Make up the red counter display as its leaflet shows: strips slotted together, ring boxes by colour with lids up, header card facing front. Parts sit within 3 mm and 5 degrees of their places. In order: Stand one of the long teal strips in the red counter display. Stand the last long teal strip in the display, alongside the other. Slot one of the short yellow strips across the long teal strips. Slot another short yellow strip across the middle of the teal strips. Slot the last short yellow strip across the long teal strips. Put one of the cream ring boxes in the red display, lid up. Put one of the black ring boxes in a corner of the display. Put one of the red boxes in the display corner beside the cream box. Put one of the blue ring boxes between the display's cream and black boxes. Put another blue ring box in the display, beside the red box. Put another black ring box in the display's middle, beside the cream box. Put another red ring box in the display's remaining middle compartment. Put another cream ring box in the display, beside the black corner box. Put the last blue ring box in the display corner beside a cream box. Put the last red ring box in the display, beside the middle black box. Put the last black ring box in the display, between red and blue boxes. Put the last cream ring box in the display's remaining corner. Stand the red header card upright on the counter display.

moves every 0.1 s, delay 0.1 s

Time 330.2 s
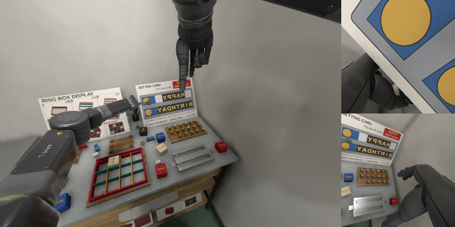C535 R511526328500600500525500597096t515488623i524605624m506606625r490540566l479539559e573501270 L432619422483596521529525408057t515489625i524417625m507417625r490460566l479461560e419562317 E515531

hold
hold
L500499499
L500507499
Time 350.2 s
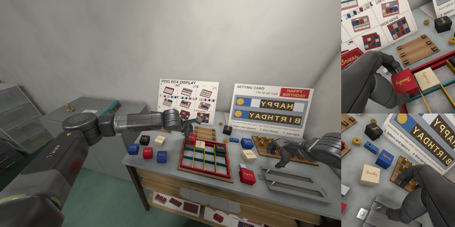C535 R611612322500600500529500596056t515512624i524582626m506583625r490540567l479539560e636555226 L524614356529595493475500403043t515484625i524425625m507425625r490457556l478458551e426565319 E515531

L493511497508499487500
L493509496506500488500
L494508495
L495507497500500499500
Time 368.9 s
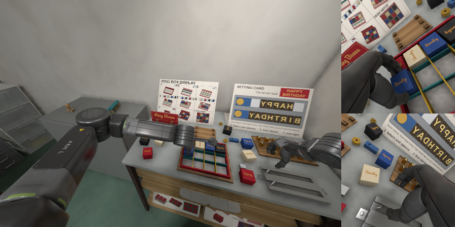C535 R611612322500600500529500596056t515512624i524582626m506583625r490540567l479539560e636554226 L522621343501600500475500403044t515484624i524425625m506425625r490457556l478458551e436561321 E515531

L499498499t500501500i500499500
Lt500502500i500498500m500498500
Lt500502500i500497500m500497500
Lt500504500i500496500m500496500
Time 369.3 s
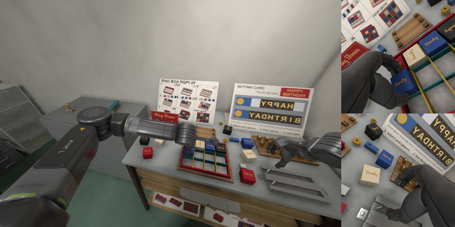C535 R611612322500600500529500596056t515512624i524582626m506583625r490540567l479539560e636555226 L522621343500600499475499403049t515486625i524422625m507422626r490457556l478458551e437561322 E515531

Lt500502500r500501502l500501501
Lr500502506l501502505
Lr500501504l500502504
L498497500r500502504l501502504
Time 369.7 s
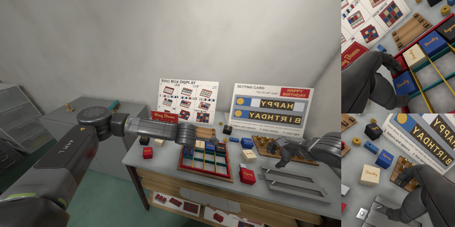C535 R611612322500600500529500596056t515512624i524582626m506583625r490540567l479539560e636555226 L522621343500600499475500403054t515488624i524419625m507419626r490459559l478460554e437561322 E515531

L493488501t500499500r500501505l501501504
L487478504t500501500i500498500m500498500l501500504
L472475509500499500500t500501500r500499503
L458478514500498500500r500500502
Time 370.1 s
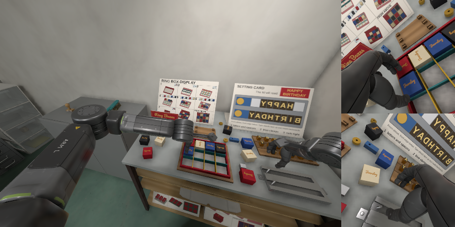C535 R611612322500600500529500596056t515512624i524582626m506583625r490540567l479539560e636555226 L519615344500600500475500403055t515488624i524418625m507418626r490460565l479461559e434559321 E515531

L448484517500497500500r500500501l500500501e455490488
L447490517500497500500e456492485
L447495518500497500500e455495482
L447498518500497500500
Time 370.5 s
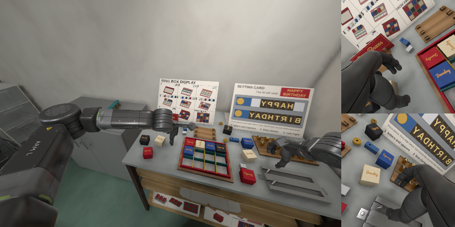C535 R611612322500600500529500596056t515512624i524582626m506583625r490540567l479539560e636555226 L500610351500600500479500402056t515489624i524418625m507417626r490460566l479461560e418555317 E515531

L446500518500497500500
L446501518500497500500
L447503517500497500500
L450506517500496500500e470501477
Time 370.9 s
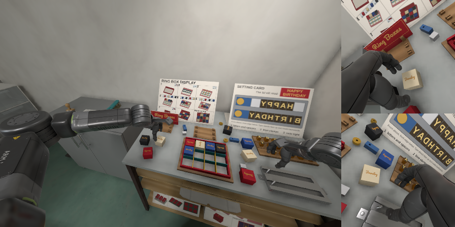C535 R611612322500600500529500596056t515512624i524582626m506583625r490540567l479539560e636555226 L476611359500600500484500401056t515489624i524418625m507417626r490460566l479461560e397556305 E515531

L456509515e476501480
L464512512e482502484
L475516508
L486517504
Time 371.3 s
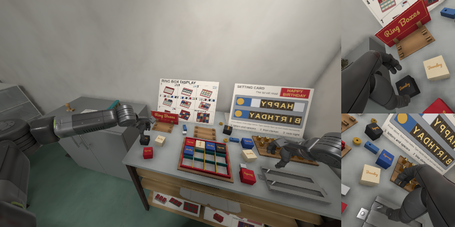C535 R611612322500600500529500596056t515512624i524582626m506583625r490540567l479539560e636555226 L462615364501600500486500401056t515489624i524418625m507417626r490460566l479461560e391556300 E515531

L493512501
hold
hold
hold
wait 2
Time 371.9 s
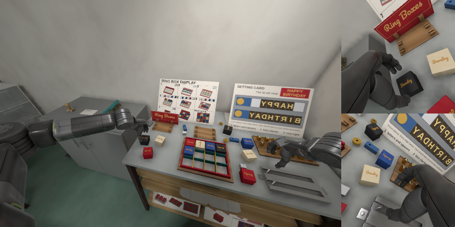C535 R611612322500600500529500596056t515512624i524582626m506583625r490540567l479539560e636555226 L459619365500600500486500401056t515489624i524418625m507417626r490460566l479461560e389558298 E515531

L501499500
hold
L501499499
hold
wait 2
